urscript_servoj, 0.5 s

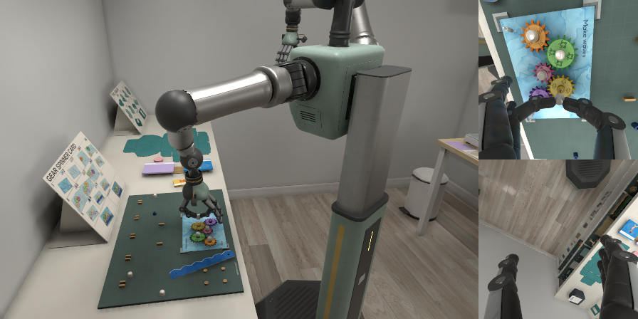R joints -33 147 29 79 -81 48 24, 557 -404 487, 0 0 -100, 0 100 0, 126, tips 0 -75 145, 23 74 147, 0 74 147, -23 74 147. L joints 69 88 -108 122 -57 -17 -16, 279 414 56, -5 -5 -100, 70 71 -7, 9, tips 0 16 129, 23 -78 145, 0 -11 131, -23 -78 145. Torso joints 830. Base. Camera -521 987 744, 65 -63 -42, -69 -72 1
servoj([-0.5718, 2.5627, 0.5027, 1.3716, -1.4084, 0.8341, 0.4137]) # right
rq_move(0) # right
set_thumb([0.000, -0.075, 0.145]) # right
set_index([0.023, 0.074, 0.147]) # right
set_middle([0.000, 0.074, 0.147]) # right
set_ring([-0.023, 0.074, 0.147]) # right
servoj([1.1975, 1.5282, -1.8765, 2.1335, -0.9952, -0.2926, -0.2721]) # left
rq_move(238) # left
set_thumb([0.000, 0.016, 0.129]) # left
set_index([0.023, -0.078, 0.145]) # left
set_middle([0.000, -0.011, 0.131]) # left
set_ring([-0.023, -0.078, 0.145]) # left
set_torso([0.830])
set_base([0.000, 0.000, 0.0000])

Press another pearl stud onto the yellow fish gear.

servoj([1.1572, 1.4927, -1.8974, 2.0865, -0.9317, -0.3049, -0.2973]) # left
rq_move(255) # left
set_thumb([0.000, 0.003, 0.122]) # left
set_middle([0.000, 0.009, 0.117]) # left
set_ring([-0.023, -0.077, 0.146]) # left
set_base([0.000, 0.000, -0.0001])
